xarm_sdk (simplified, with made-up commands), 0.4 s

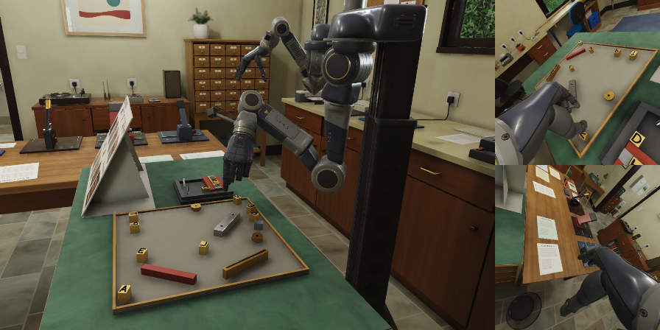R 340 -401 311, 0 0 -100, 97 -26 0, 96, tips 15 -12 123, 21 106 124, 4 106 125, -13 107 122, -28 104 102. L 383 240 81, 16 -1 -99, -5 -100 0, 17, tips 15 -24 124, 15 -69 126, 6 -43 74, -10 -40 66, -22 -39 59. Base. Camera 297 1156 446, 3 -95 -32, -100 -4 2
right.set_servo_cartesian([340.0, -401.1, 311.4, -179.9, 0.3, 75.2])
right.set_gripper_position(850)
right.move_thumb(15.0, -12.1, 123.1)
right.move_index(21.1, 105.7, 124.2)
right.move_middle(3.9, 106.3, 125.3)
right.move_ring(-12.6, 106.7, 121.6)
right.move_little(-28.2, 104.4, 102.2)
left.set_servo_cartesian([383.2, 240.3, 80.9, -179.9, -9.5, -3.2])
left.set_gripper_position(150)
left.move_thumb(14.8, -24.2, 124.2)
left.move_index(14.9, -69.0, 125.5)
left.move_middle(5.8, -43.2, 74.2)
left.move_ring(-10.1, -40.2, 65.7)
left.move_little(-21.6, -39.5, 59.3)
base.move(0.0, 0.0, 0.0)

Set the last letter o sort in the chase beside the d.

right.set_servo_cartesian([339.9, -401.2, 311.8, -179.9, 0.3, 75.2])
right.move_thumb(14.9, -12.0, 123.1)
left.set_servo_cartesian([370.7, 252.8, 81.0, -180.1, -10.7, 7.6])
left.set_gripper_position(152)
left.move_thumb(14.6, -24.0, 124.2)
left.move_index(15.2, -68.6, 125.5)
left.move_middle(5.7, -43.4, 74.5)
left.move_ring(-10.1, -40.2, 65.3)
left.move_little(-21.4, -39.3, 58.7)
base.move(-0.1, 0.1, 0.0)
